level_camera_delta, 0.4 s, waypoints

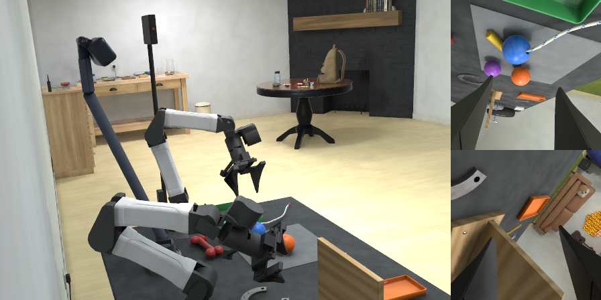R 104 597 1132, 82 53 20, 19 -59 78, 75. L 38 564 1625, 28 79 -55, 90 -1 44, 75. Camera 704, -2 24 97, 100 6 0

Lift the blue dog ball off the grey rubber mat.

L515525465504562492500
